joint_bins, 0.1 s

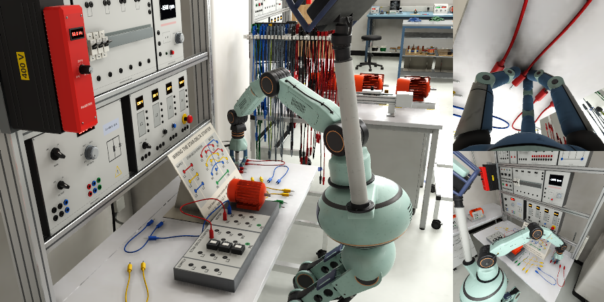R joints 33 54 71 7 47 40, 489 -346 15, 1 -1 -100, 22 -98 1, 9, tips 0 -24 147, 6 2 147, -6 3 147. Torso joints 219. Base. Camera -184 1585 881, 33 -87 -36, -94 -34 -3

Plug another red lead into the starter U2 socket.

128 127 129 128 128 128 0 128 132 127 124 126 125 132 125 125 128 128 128 128
